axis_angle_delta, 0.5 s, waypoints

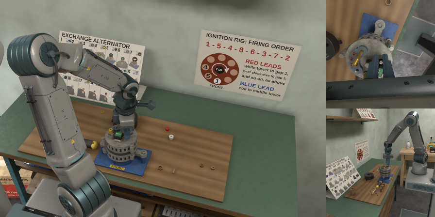R 392 -2 182, 0 0 -100, -92 -40 0, 8. Base. Camera -416 -314 1087, 73 17 -67, 26 -96 4

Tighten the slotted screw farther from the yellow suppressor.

position: -0.6 0.0 0.0; rotation: 0.00 0.00 -1.00 44.9; gripper: 0.0
base: 0.0 0.0 0.0
